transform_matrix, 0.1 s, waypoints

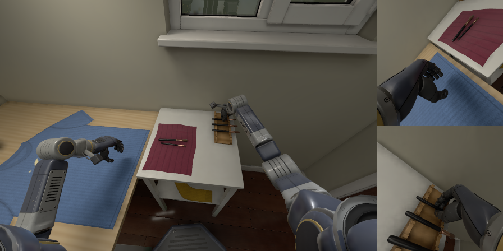R 685 -252 829, 0 -1 -100, 99 -16 0, 6, tips 15 35 124, 24 56 126, 7 57 125, -10 40 66, -21 40 59. L 454 304 862, 0 0 -100, -90 44 0, 39, tips 15 -20 124, 21 -74 125, 4 -74 125, -12 -75 122, -28 -76 109. Base. Camera 112 -5 1423, 67 -4 -75, -6 -100 0
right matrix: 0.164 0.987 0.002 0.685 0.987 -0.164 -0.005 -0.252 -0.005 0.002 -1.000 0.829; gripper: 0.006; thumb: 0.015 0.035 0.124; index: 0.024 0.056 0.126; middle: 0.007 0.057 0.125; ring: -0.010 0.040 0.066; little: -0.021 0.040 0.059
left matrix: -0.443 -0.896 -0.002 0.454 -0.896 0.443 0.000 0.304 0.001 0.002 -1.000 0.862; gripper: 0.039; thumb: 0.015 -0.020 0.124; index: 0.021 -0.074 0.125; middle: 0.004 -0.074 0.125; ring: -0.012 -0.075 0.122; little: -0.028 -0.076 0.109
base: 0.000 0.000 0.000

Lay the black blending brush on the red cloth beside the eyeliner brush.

right matrix: 0.173 0.985 0.005 0.685 0.985 -0.173 -0.007 -0.252 -0.006 0.006 -1.000 0.831; gripper: 0.000; thumb: 0.016 0.045 0.121; index: 0.023 0.050 0.124; middle: 0.006 0.053 0.124; ring: -0.010 0.040 0.063; little: -0.021 0.040 0.056
left matrix: -0.439 -0.899 0.000 0.455 -0.899 0.439 0.005 0.305 -0.005 0.002 -1.000 0.862; index: 0.021 -0.074 0.126; little: -0.027 -0.077 0.110
